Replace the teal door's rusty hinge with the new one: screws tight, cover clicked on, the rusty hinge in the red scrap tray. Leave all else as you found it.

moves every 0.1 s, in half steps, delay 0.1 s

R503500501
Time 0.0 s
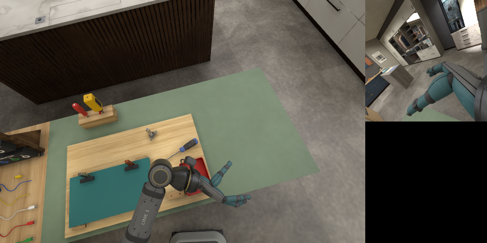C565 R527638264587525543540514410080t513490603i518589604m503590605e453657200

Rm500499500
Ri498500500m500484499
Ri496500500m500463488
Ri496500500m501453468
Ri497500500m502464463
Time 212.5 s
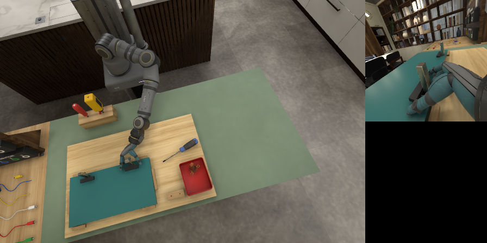C565 R418719291521551417404497473056t513493604i513588604m505536563e444671411

Rt499507500i500488500
Rt499500500i500494500
Rt499505501
Rt499513500i500492501m500500498
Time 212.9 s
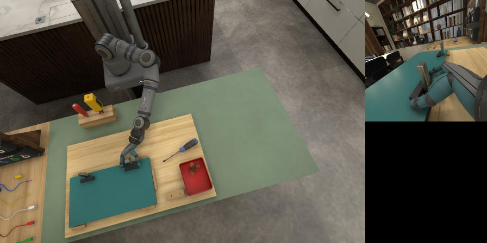C565 R418720291521551417404497473045t514499604i513576605m505536563e444671411

Rt500522500i501485501m500500497
Rt500525499i501482500
R495498498m500500497
R495496498t500523499i501482499m500500497
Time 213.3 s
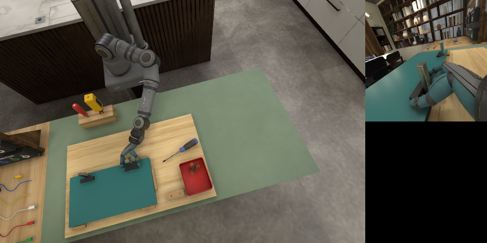C565 R418719291521551417404497473042t514501604i513575606m505537558e444671411

R495494498
R495492498m500500497
hold
hold
Rt502523499m500500498
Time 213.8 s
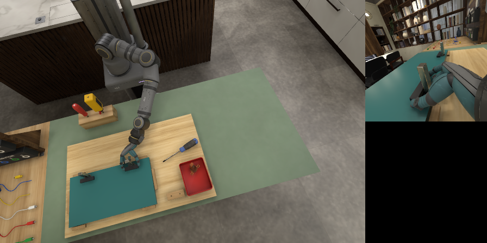C565 R418719291521552417404497473042t512501604i512575606m505537556e444670411

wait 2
R496498500m500501498
R496502500t502517500i501487500m500501499
Rt500506500i500495500m500500501
Rt500499500i500501500m500499501
Rt499499500i500501500
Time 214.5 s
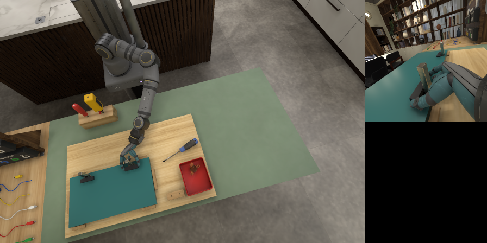C565 R418719291521551417404497473044t513500604i512575605m505537554e444670411

R497500499t499499500i500502500
Rt499499500i500503500
Rt499496500i500507500m500500501
Rt500491499i501511499m500500505
Rt500490498
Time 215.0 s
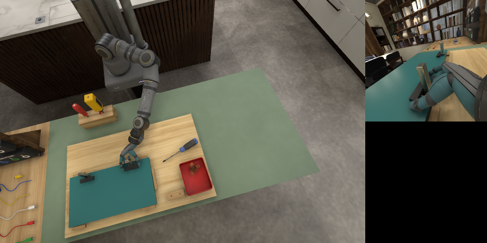C565 R418719291521551417404497473051t513495604i512582605m505536555e444670411

Ri501505499m500500505
Rt500499499m500500504
Rt500501501
hold
